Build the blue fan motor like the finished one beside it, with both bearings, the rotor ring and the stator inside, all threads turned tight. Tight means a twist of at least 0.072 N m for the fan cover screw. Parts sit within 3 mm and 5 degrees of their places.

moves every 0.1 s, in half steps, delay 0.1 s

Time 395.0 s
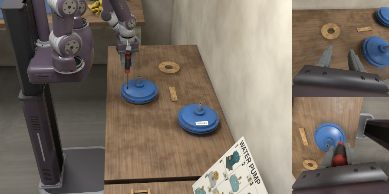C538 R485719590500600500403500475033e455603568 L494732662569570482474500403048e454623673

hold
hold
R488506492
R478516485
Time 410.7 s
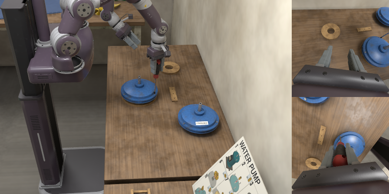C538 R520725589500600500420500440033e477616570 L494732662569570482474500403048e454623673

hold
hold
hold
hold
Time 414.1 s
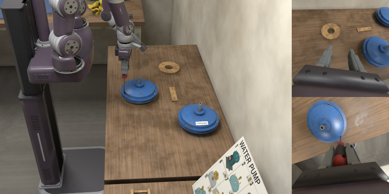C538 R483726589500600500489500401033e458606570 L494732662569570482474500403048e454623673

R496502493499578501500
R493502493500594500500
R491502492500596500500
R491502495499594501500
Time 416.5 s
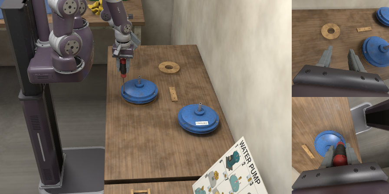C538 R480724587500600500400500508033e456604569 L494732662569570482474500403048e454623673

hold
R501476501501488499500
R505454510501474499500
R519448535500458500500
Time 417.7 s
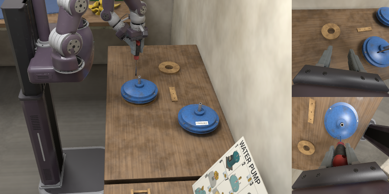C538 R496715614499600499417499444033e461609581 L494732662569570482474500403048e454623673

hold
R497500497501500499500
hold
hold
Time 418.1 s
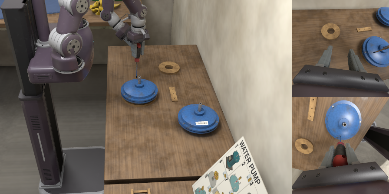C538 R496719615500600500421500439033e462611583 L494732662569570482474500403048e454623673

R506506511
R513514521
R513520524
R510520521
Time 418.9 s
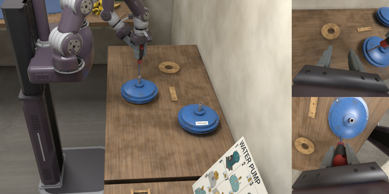C538 R499725621500600500421500439033e466617588 L494732662569570482474500403048e454623673

hold
hold
R500502497
R500504497
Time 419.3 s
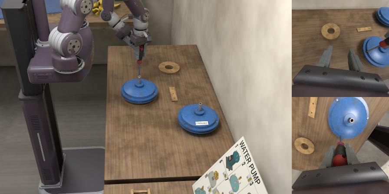C538 R499726621500600500421500439033e466617588 L494732662569570482474500403048e454623673

hold
hold
R496504496499546499500
R493502496499594499500
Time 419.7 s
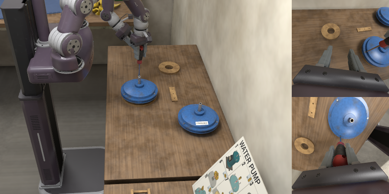C538 R499726621499600500419499442033e466617588 L494732662569570482474500403048e454623673

R491502497500614500500
R492502500500614500500
R492502500500614500500
R493502502501610499500
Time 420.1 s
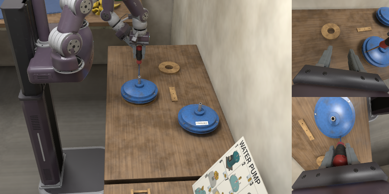C538 R498726621500600499402500518033e466617588 L494732662569570482474500403048e454623673

R496502502501568499500
R497502500501528499500
hold
hold
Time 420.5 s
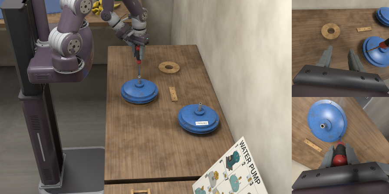C538 R497726622500600499417500556033e465617588 L494732662569570482474500403048e454623673

R499502501501528499500
R499502501501552499500
R499502501501540499500
R500502500503518500500
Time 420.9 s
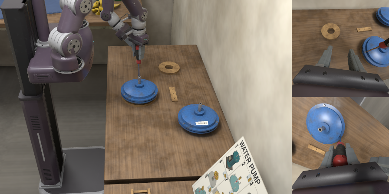C538 R497726622500600499431500572033e465617588 L494732662569570482474500403048e454623673

hold
hold
R499502501501530499500
R497502503501552499500
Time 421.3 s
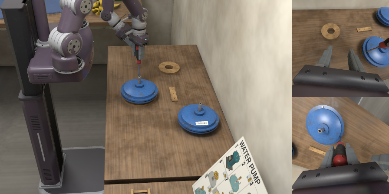C538 R497726622499600499434500575033e465617588 L494732662569570482474500403048e454623673

R499502501501540499500
R500502500501518499500
hold
hold
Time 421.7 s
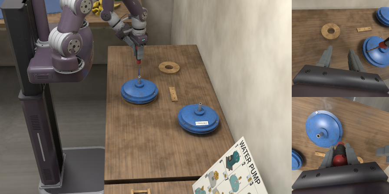C538 R497726622499600499452501588033e465617589 L494732662569570482474500403048e454623673

R499502499503492497500
R500502497503482497500
R500494497503484500500
R501488499
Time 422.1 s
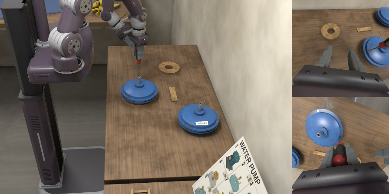C538 R497726622500600500446500584033e465617589 L494732662569570482474500403048e454623673

R500488500
hold
hold
hold
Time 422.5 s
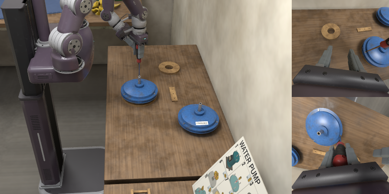C538 R497724622500600500445500583033e465616588 L494732662569570482474500403048e454623673

R509486508515504495500 L507476493510516498500
R520472519534510491500 L518452487520536499500
R532456527552516489500 L528428479528554499500
R542446531563520488500 L533414476532566498500
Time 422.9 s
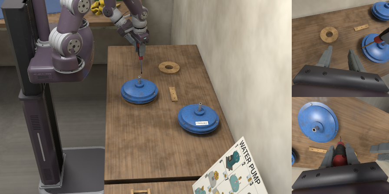C538 R500721626504599516448488585033e464613585 L497726660566572477458509410048e453617670

R552436535572522488500 L536406476534572493500
R553432537575522488500 L538406478531574491500
R552430538575520491500 L538404478528576488500
R548432534571516492500 L535406478527576487500
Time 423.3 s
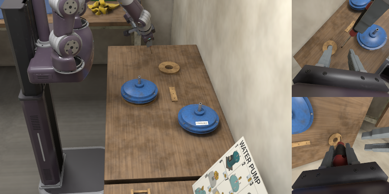C538 R510708633516578561459449576033e461614571 L505706656553576463421530447048e448602661

R539442526558510494500 L535416478522574485500
R526458516542508496500 L532434478517566485500
R513476510524504498500 L529474472508542491500
R503490503510502498500 L525510471503516497500
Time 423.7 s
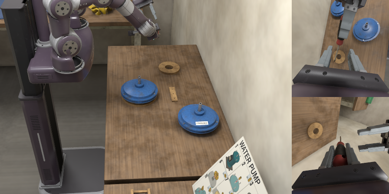C538 R517699638522552582462426556033e459622565 L512692652541578453410542491048e447596657

L514516480
Re487516493 L503506491e506502500
Le507496504
L496498499499500499500
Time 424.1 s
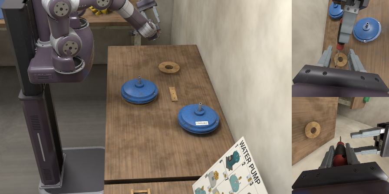C538 R518698639523549584463424554033e458624564 L516694649538578451410543498048e451597657

hold
L499500499
hold
hold
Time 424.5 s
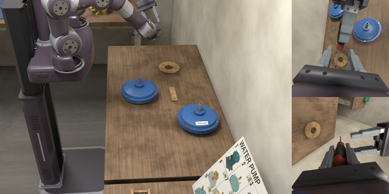C538 R518698639523549584463424554033e458625564 L516694649538578450410543498048e452597657

R497496497
R497496497
hold
hold
L504510490501502499500
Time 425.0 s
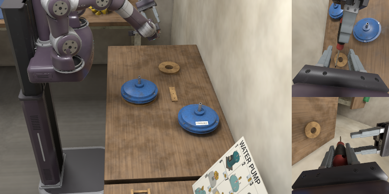C538 R518697639523549584463424554033e458625564 L516694649538578450410543498048e452597657

L509520481503502497500
L514528477503502497500
L514528477503502497500
L512528478
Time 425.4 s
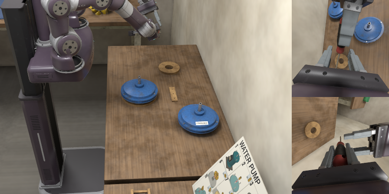C538 R518697639523549584463424554033e458625564 L518699645539578451410544500048e455599657

L509520484
L503510491
L498502496
hold
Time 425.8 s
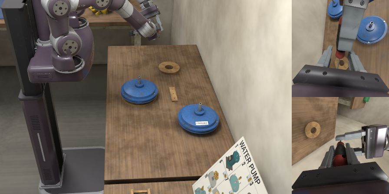C538 R518697639523549584463424554033e458625564 L520703643539578451411545501048e459602656

L499498499500500500460
L499498499500500500460
L499498499500500500472
hold
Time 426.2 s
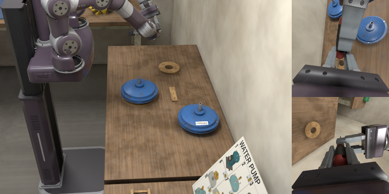C538 R518697639523549584463424554033e458625564 L520703643539578451411545501027e459602656

hold
hold
R496498499500500500523
hold
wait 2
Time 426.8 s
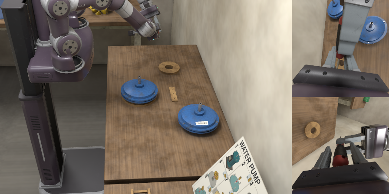C538 R517697639523549584463424554056e458625564 L520703643539578451411545501027e459602656

R497492489
R492482471
R483472451e488464478 Le499500499
R477462434e488444472 Le497500497
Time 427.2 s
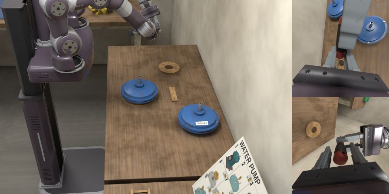C538 R517695635523549584463424554056e457623563 L520703643539578451411545501027e459602656

R480460434
R483468448
R488480466
R494490486
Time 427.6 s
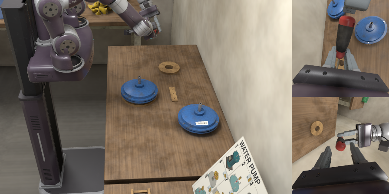C538 R513688623523548584463424554056e452614557 L520703643539578451411545501027e458602656

hold
hold
hold
hold
R495508479503512514500e504492496 L483518498511510497500
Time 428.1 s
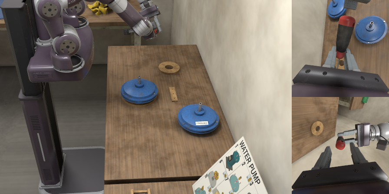C538 R513688622523549584463424554056e452613556 L520703643539578451411545501027e458602656

R493520458504526528500e510480493 L467542497521522495500e501502496
R491530442505538538500e514476491 L455564496531532493500e507520490
R491536434507544545500 L446580496537542493500e512526487
R489538427508548549500 L440586496540546496500
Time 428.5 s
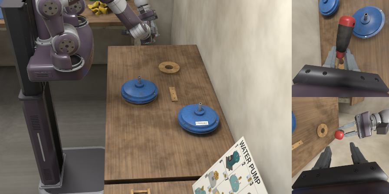C538 R512692615528551581486419556056e453609555 L515711642535583457413546520027e459604655

R489540424511552549500 L438586496538548498500
R489542424513556548500 L438588496537552499500
R488542423514558549500 L435590496537554502500
R489542421515558548500 L436588495535554503500
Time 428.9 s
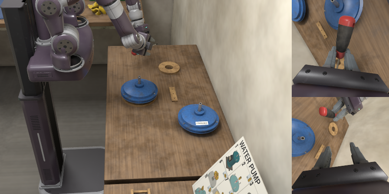C538 R511699601536556574529417548056e453608551 L504728641525592469426539555027e463612652

R489542421517558543500 L438586496531554505500
R489542421518560542500 L436586498529556508500
R489542421520560540500 L436586498529554511500
R489542424522562538500 L445582497526550511500
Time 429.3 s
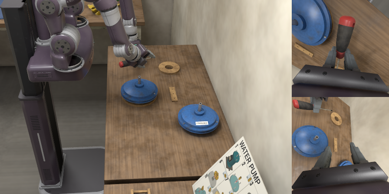C538 R509709582547562563573433512056e455609546 L489750640510599487459516590027e466625646

R489542421524562536500 L453576497520544511500
R488542423524562533500 L472562498511526505500
R491542422526564530500 L487548499
R489540424528564529500 L494524500
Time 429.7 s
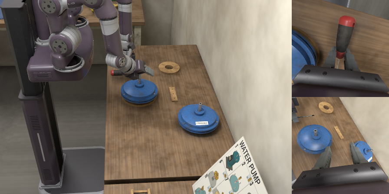C538 R507718566555566551584457467056e459613539 L480766640500600500488500599027e470640640

R488540423528562526500 L497506500
R488538425528560523500
R490534432526556519500 L497498500
R491530442523550516500
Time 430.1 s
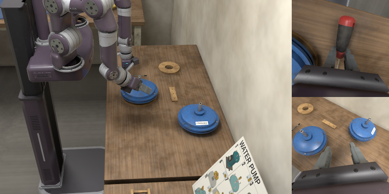C538 R505727550562568539565484426056e462619530 L479770640501600500488500599027e469643640

R494522453517540511500
R496512472510524507500
hold
hold
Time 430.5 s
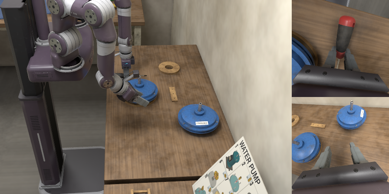C538 R505732540565569531543500410056e463623524 L479770640501600500488500599027e469643640

hold
R497498500
hold
L500498503
hold
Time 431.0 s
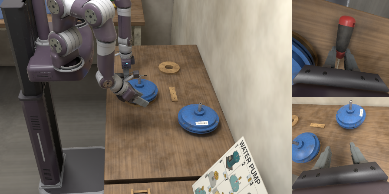C538 R504732540565570530542500409056e463623524 L479770640501600500488500599027e469643640

hold
hold
L499504499
L499510499
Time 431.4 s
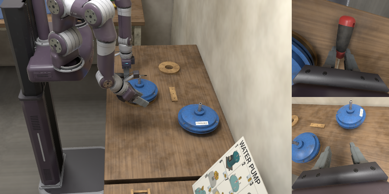C538 R504732540565570530542500409056e463623524 L479770640501600500488500599027e469643640

L497514500
L499510501500500500500
L499508501
hold
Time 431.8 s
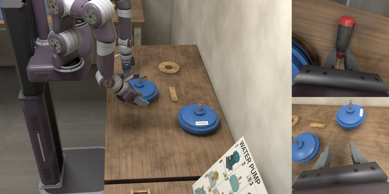C538 R504732540565569531542500409056e463623524 L479771640500600500488500599027e470645640

hold
L499508501500500500521
hold
hold
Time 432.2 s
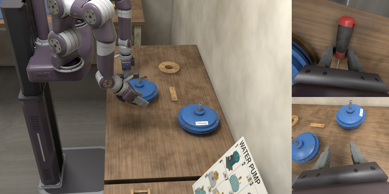C538 R504732540565570530542500409056e463623524 L479772640500600500488500599048e470645640

hold
L500496500
L500476500
L499450501
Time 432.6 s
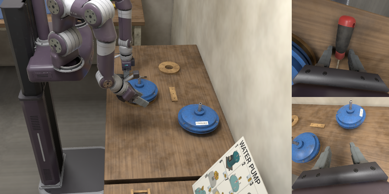C538 R504732540565570530542500409056e463623524 L479772640500600500488500599048e470646640

L499424501
L497410500
L497418500
L497442500
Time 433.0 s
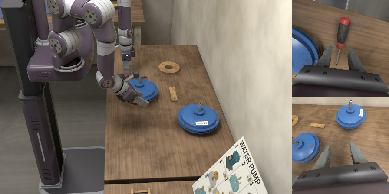C538 R504732540565570531542500409056e463623524 L479756640501600500488500599048e469631640

L497468500
hold
hold
hold
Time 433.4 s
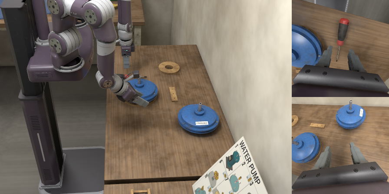C538 R504732540565570530542500409056e463623524 L479750640500600500488500599048e469624640

hold
R494500527499492501516
R489502555496482504500 L499498501
R485504582495472506500
R482506601495466506500
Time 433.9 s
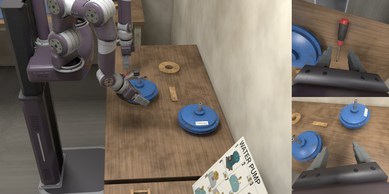C538 R504732545562571533548499412072e464622527 L479750640500600500488500599048e470624640

R480506611495462506500
R479504612495462506500
R478504611497462506500
R479506610499460504500
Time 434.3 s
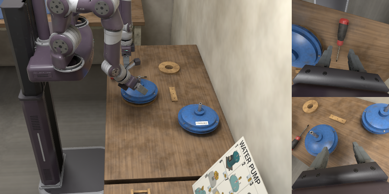C538 R500734568549575544569498427072e467621542 L479750640500600500488500599048e470623640

R482508607500460503500
R487512598501464501500
R496522574501478501500
R504528548
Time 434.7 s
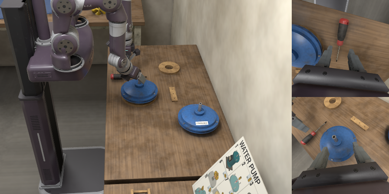C538 R496735587535577553584499446072e469623557 L479750640500600500488500599048e470623640

R503518523503498500500
hold
hold
R504514507
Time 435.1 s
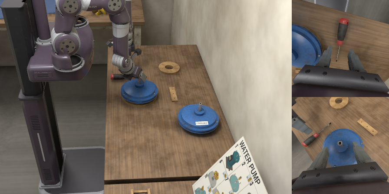C538 R497740597531577556588500452072e471627561 L479750640500600500488500599048e470623640

R510532518
R512542522
R512542522
R509536517
